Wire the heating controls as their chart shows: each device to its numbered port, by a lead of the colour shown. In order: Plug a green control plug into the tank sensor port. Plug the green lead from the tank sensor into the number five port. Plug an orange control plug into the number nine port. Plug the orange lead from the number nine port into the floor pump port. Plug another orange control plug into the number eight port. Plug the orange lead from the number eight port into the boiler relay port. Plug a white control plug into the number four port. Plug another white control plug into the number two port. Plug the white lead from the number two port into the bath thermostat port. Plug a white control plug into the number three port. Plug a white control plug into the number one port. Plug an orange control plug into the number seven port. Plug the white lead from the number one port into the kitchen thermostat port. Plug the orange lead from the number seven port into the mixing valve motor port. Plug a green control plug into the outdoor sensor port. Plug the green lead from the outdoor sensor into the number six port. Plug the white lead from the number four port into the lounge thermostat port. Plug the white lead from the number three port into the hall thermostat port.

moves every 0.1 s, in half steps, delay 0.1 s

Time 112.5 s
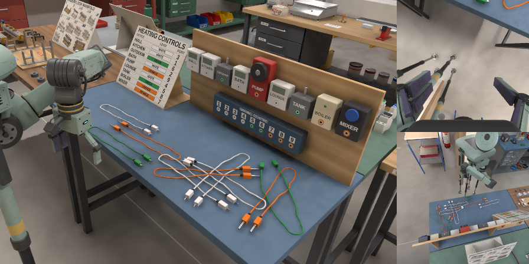C532 R427644440500600500590500457120e418608527

hold
B500499500
B500496500
B499493500
B498489500
B498485500
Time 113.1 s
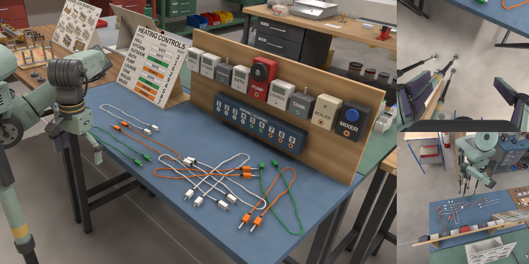C532 R428644440500600500590500457120e419608526

B497481500
B497478500
B497474500
B496471500
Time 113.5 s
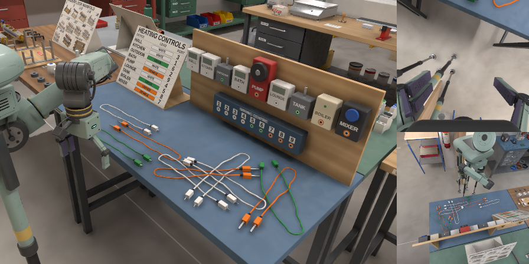C532 R435644435500600500590500457120e426608521

B496468500
B495467500
B495463500
B495461500
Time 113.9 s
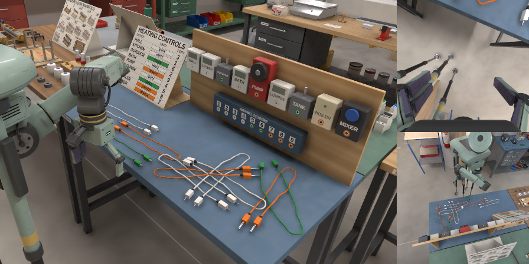C532 R446644428500600500590500457120e437608514

B495459500
B494458500
B494456500
B494456500
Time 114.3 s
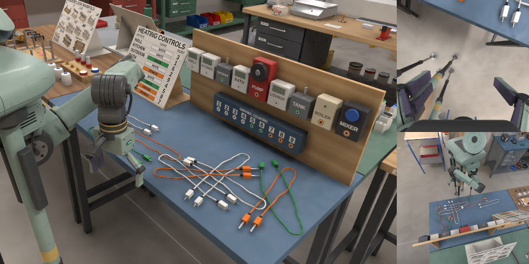C532 R460644418500600500590500457120e452608504

B494455500
B494454500
B494455500
B494455500
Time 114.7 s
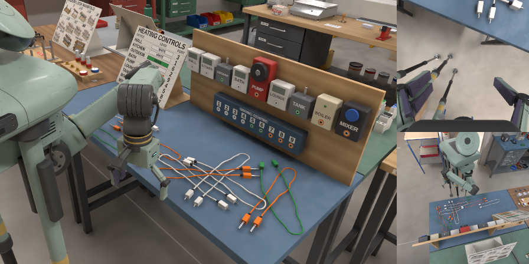C532 R477644407500600500590500457120e468608494

B494456500
B494456500
B494457500
B494459500
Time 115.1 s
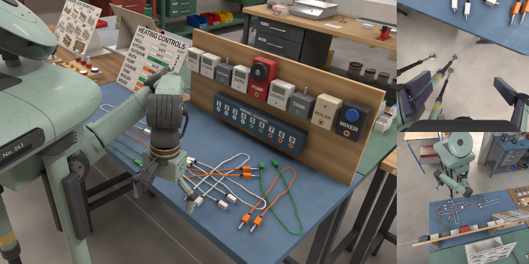C532 R492644397500600500590500457120e484608483

B494461500
B495463500
B496466500
B496469499
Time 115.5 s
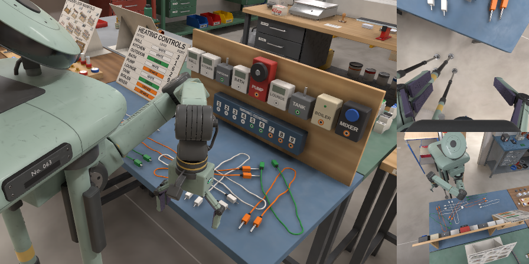C532 R507644387500600500590500457120e498608473

B496472500
B496475500
B497478500
B498481500
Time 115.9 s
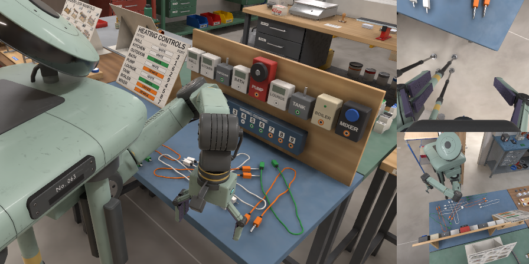C532 R517644380500600500590500457120e508608466

B498484500
B498488500
B499493500
B500496500
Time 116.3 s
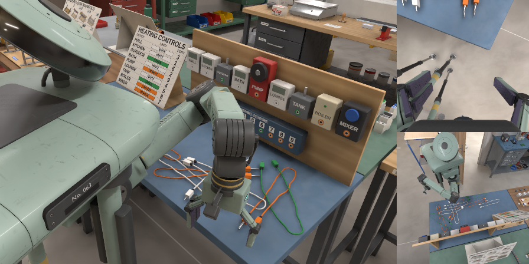C532 R523644376500600500590501457120e514608463

hold
hold
hold
hold
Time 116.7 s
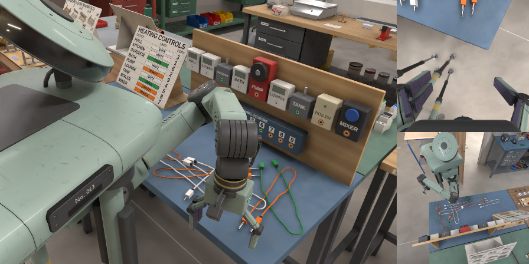C532 R524644376500600500590500457120e515608462

hold
hold
R498500500500498502500
R495502495497494504500
R487506490493490507500
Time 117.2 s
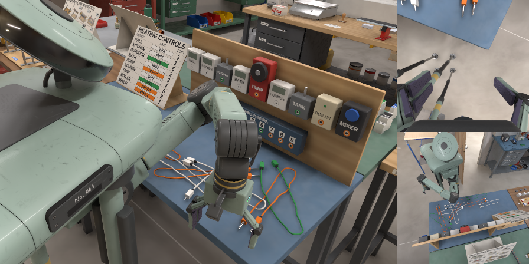C532 R524644376499600500591501458120e515608462

R480508487490486513500e493502509
R474508484487480518500e488500512
R469506479486472524500e488500514
R463504473484466528500e488504516
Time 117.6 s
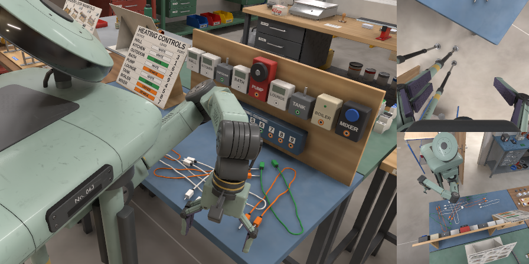C532 R519645373489599492595508469120e514608464

R460500468483460534500e485504518
R457494464482454540500e481504522
R457484458481446548500e478504525
R462474452481440552500e476506527
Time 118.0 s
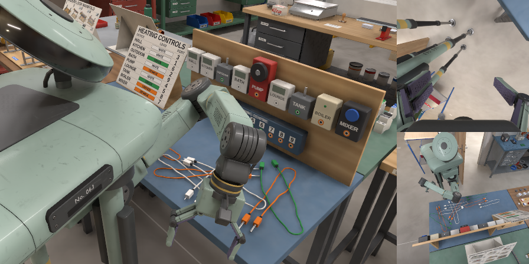C532 R510645365470592474595531497120e511608467

R469464447482434560500e474508529
R479454445482428568500e472510530
R496442445485422579500e469510532
R515432448486418587500e465510531
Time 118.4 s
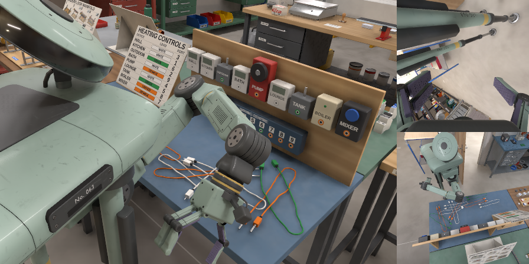C532 R505636354454568443563570533120e505609473

R541428453487418593500e465512531
R570424461485414605500e461512533
R598428477484412613500e457512534
R626438497483410621500e453514534
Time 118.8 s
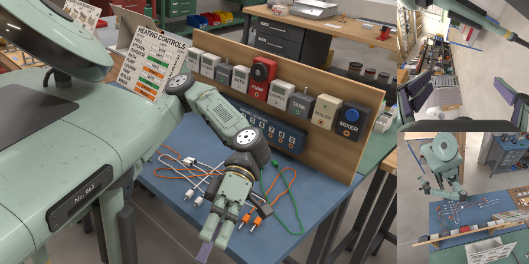C532 R515621345464530412478589540120e498610479

R649456521480412628500
R665482547475414632500
R675510579471412637500
R671542609464412638500
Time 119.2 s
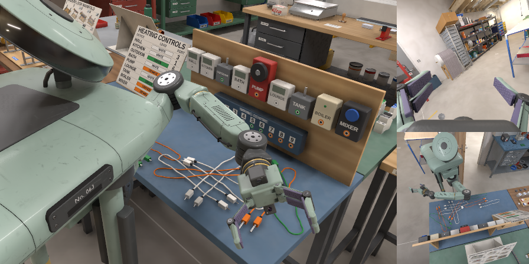C532 R547614351513503401405528489120e488611485

R659576635458408640500
R638604655455406631500
R610616665457406617500e457514518
R579602654469414593500e470504510
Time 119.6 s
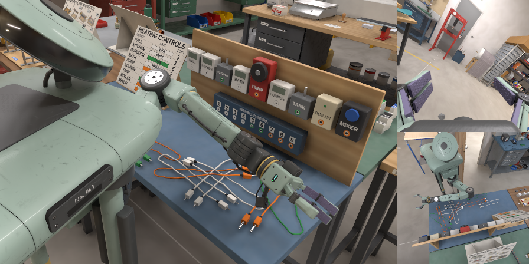C532 R578631380566517426452434442120e477612490

R561578642482420570500
R545554625497432552500e501490496
R532534616506438543500e507480491
R516520605511444538500e512480490
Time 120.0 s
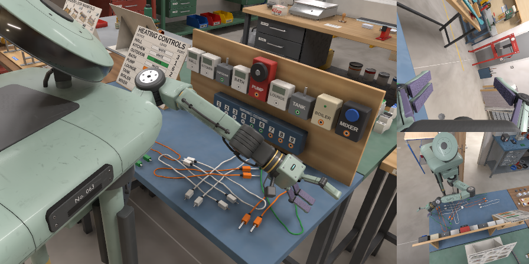C532 R590647409581547464521420444120e473612491

R500516599511448538500e514482488
R485510591511452536500e514482488
R472508583509454538500e514484488
R461506577507456537500e514484488
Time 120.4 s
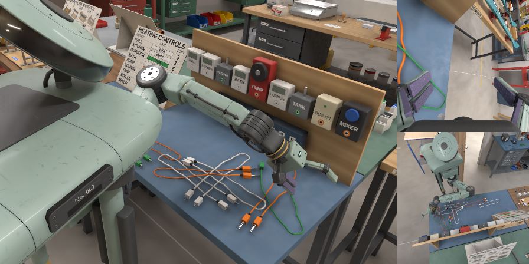C532 R589650429572569497560435454120e475609489

R454508570505456537500e512484490
R448510565503456537500e513490492
R443510561501458536500e513496494
R439510558499458538500e511498495
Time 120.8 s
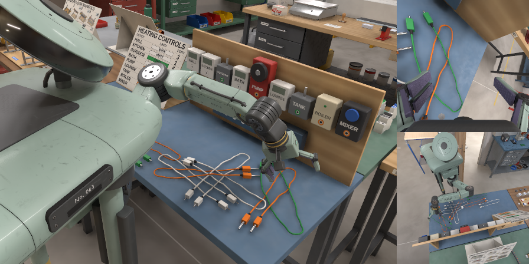C532 R579652444549586517586456476120e476606487

R440510552497460536500e511498495
R444508543498466532500e508500497
R444506537498468530500e508500497
R449502529498472528500e508502497
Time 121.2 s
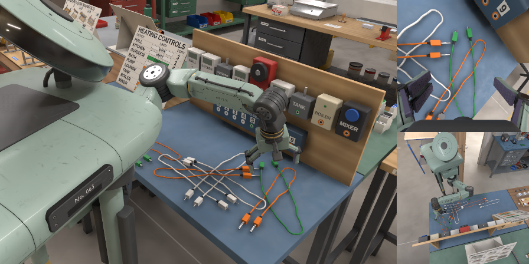C532 R566654454520595525598478502120e477607487

R456498524499476524500e510502497
R463496519499480520500e508500497
R472496514499484518500e508500497
R479498509500488514500e506500497
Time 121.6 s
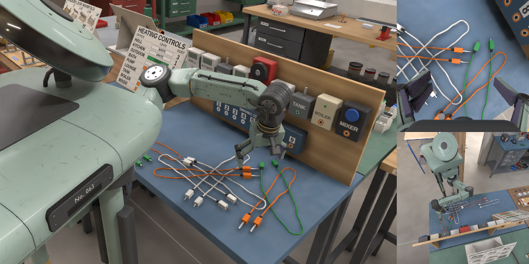C532 R557654459501597525598494519120e478607487

R485498506501494508500e504500499
R492498503501498504500
hold
hold
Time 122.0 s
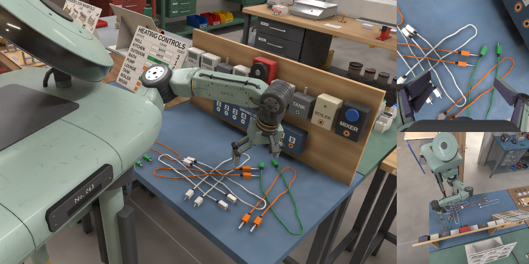C532 R554653460494597525597500523120e479607487

R507500507500498500460
R518500519500498500460
R537500538500500500460
R555498554500502500460
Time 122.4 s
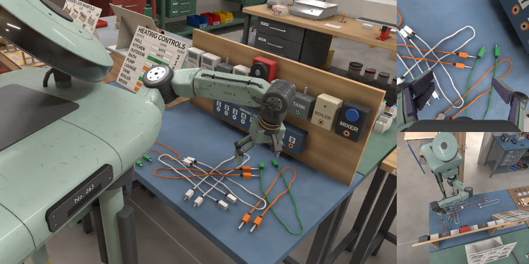C532 R557653463494597525597500524110e480607487

R566498564500500500460
R569500568500500500460e543506484
R564504563502500498460
R553508552502500498460
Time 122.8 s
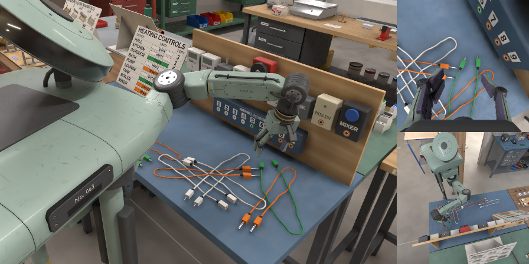C532 R571653476493597524597501524074e488610484

R537516536502500498460
R525520524502500498465
R516518514
R511514510
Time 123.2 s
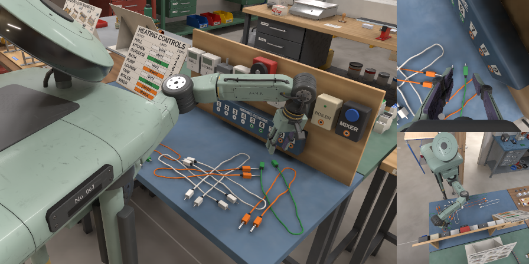C532 R578656484493597525597501525038e494613482

R507512505
R503508505
R502504502
R502502502
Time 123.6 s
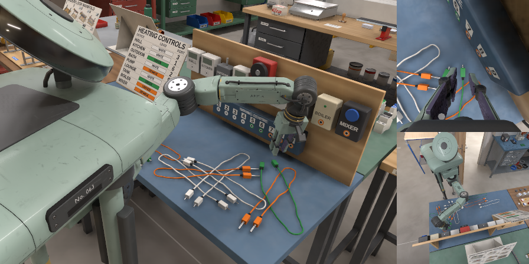C532 R579659485493596525597500524026e495614482

hold
hold
hold
R500508498
R501520496
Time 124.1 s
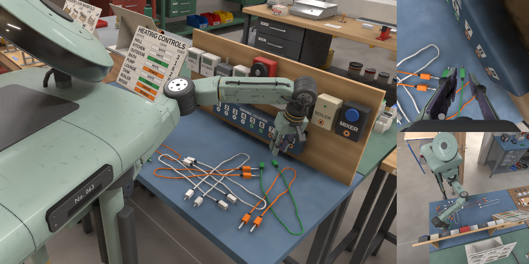C532 R579659485494596526597500524026e495614482

R501538494e497512506
R501552492e497518508
R501550492498500500500e499520508
R501540496
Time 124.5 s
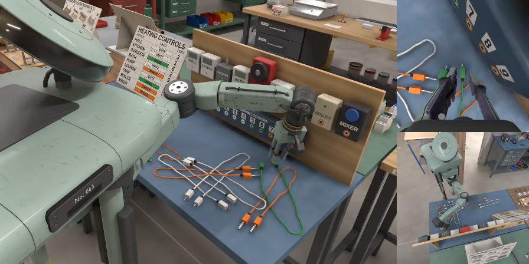C532 R580668483494596526597500524026e495617484

R500526498
R500518498
R502508500
R500504500
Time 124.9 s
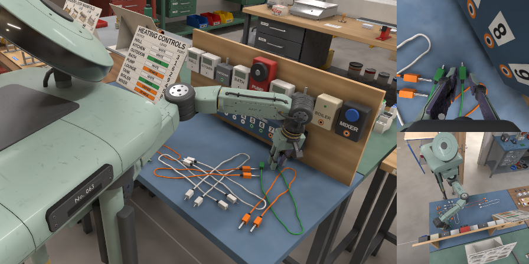C532 R580673483494597525597500524026e495620485

hold
R500500500500500500474
hold
hold
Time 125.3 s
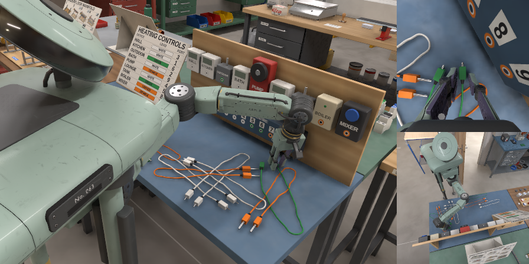C532 R580673483494597525597500524021e495621485

hold
hold
hold
hold
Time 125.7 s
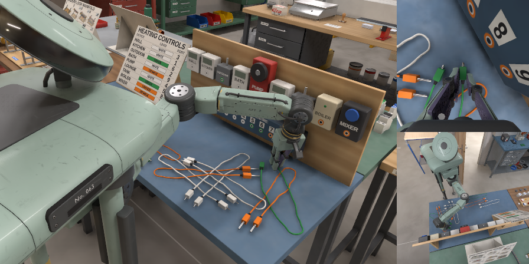C532 R580673483494597525597500524014e495621485

hold
hold
hold
R500496500
R500492500
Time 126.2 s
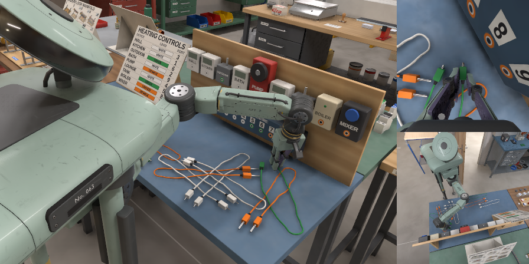C532 R580673483494597525597500524014e495621485

R500482500
R500472500
R500462500500504500500
R498458498500510500500
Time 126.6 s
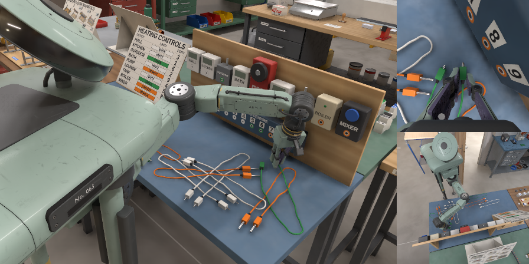C532 R580670483494597525597500524014e495619484

R498456498500522500500e490476497
R498454498502534500500e486474498
R497444495502540500500e482472499
R495436495500538500500e480472499
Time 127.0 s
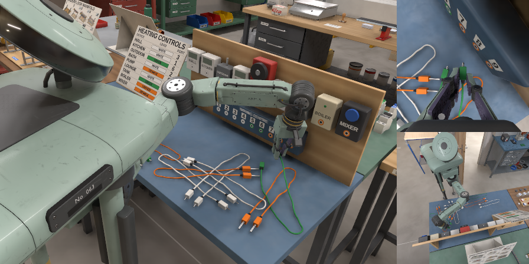C532 R580660483498597526600500509014e493614484

R493428495500538500500e480470497
R491424493500540500500e482470496
R491422491500538500500e483470494
R491422491500538502500e487472492
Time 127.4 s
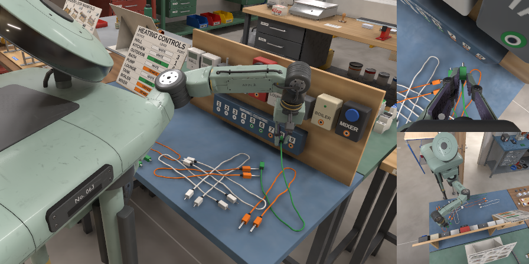C532 R578645481506596526598500480014e489608483

R491422491500538502500e489472490
R493424493500540500500
R495430495500540500500
R498444500500538500500
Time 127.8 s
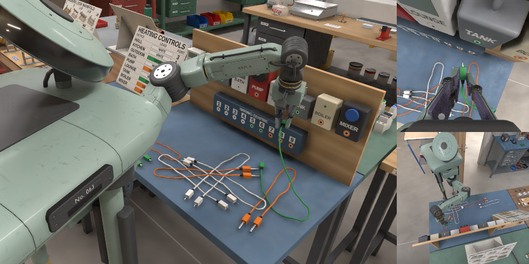C532 R576628479513596523588500452014e486602481

R505468505502536500500
R511492510502530500500
R514512512500518500500
R516522514500508500500
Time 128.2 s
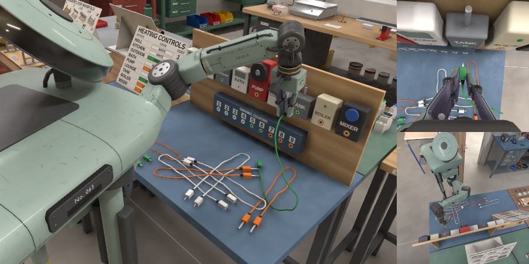C532 R577621480518596520573500431014e486602481

R512522512e502506502
R509514509500500498500
R505506505
R504504503
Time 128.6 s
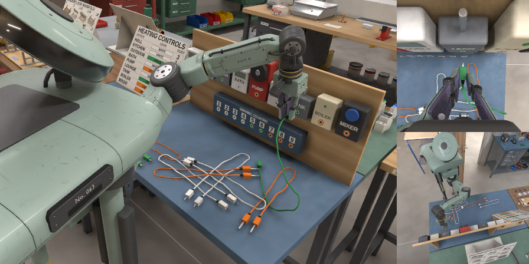C532 R580625483519596519570500429014e487603482

hold
hold
hold
R502500502
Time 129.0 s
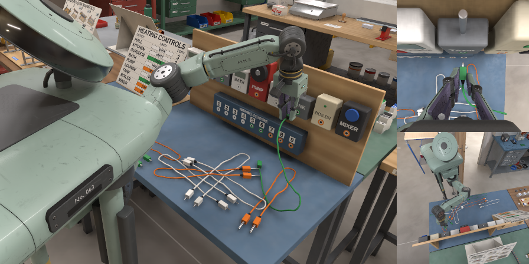C532 R580625483520596519570500429014e487604482

R505500507
R510500512
R512500512
R513500510
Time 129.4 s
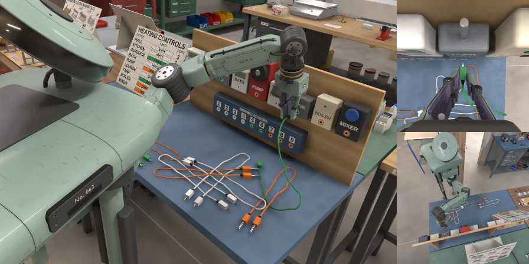C532 R582625485519596519570500429014e488604481

R512500512
R512500512
R514500512
R514502514
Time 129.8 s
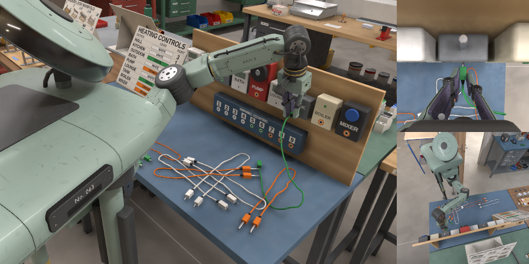C532 R584625487519596519570500429014e490604480

R516502514
R514502514
R511502510
R507502507
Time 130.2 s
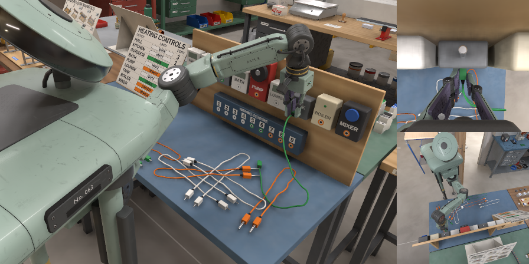C532 R586625488518597518570500429014e493605479

R505502505
R502502502
R500502500
R498502500
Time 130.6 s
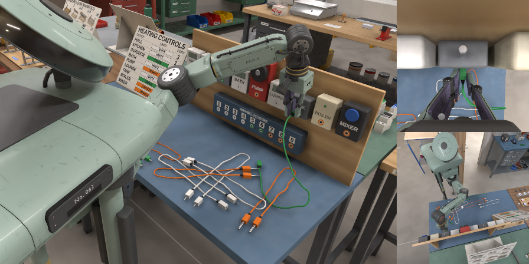C532 R586625488519596519570500429014e492605479

hold
hold
R500502500500500502515
R500502500500500502512
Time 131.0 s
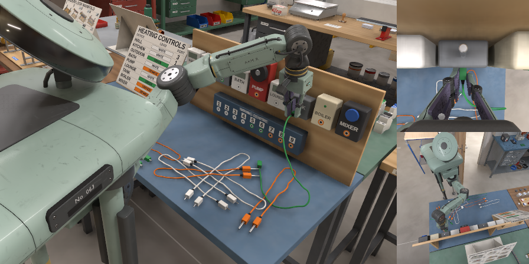C532 R585625488520596519570500429014e492605480

hold
hold
hold
hold
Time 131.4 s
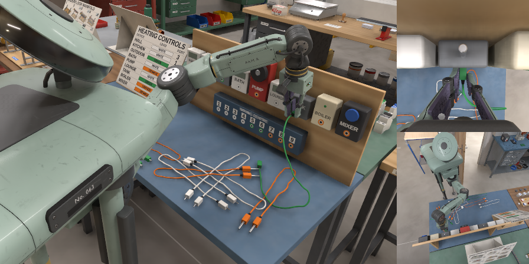C532 R585625488519596519570500429018e492605480

hold
R500498498
hold
R498498498
R491496493
